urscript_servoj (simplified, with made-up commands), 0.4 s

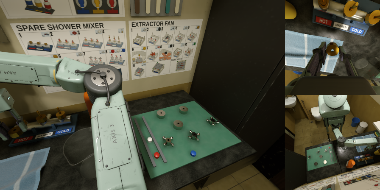R joints 4 115 -83 82 -66 100 -115, 634 355 139, 0 -1 -100, 29 -96 1, 36. Torso joints 601. Base. Head -13 34. Camera 242 -20 489, 80 -19 -56, -23 -97 0
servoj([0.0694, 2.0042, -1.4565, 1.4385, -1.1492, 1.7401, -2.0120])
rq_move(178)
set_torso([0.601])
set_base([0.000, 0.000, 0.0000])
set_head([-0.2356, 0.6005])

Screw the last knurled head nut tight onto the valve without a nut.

servoj([-0.2160, 1.9715, -1.5621, 0.8962, -1.2577, 1.8260, -2.3267])
rq_move(200)
set_base([0.000, 0.000, -0.0001])
set_head([-0.2335, 0.5998])
